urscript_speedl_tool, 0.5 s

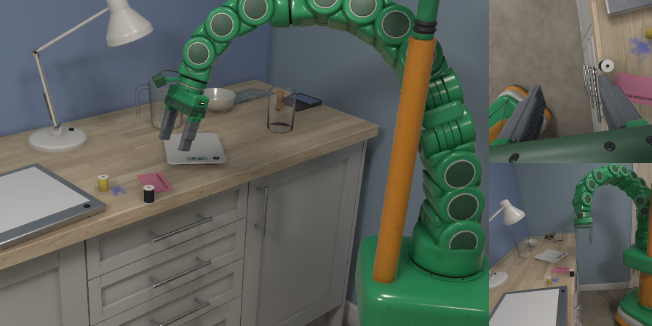R -133 601 1438, -26 95 -18, -69 -5 72, 64. Camera 793, 2 41 91, 100 -5 0

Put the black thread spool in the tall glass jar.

speedl(in_tool([-0.050, 0.110, 0.144, -0.16, 0.16, 0.62]), a=5)
rq_move(106)
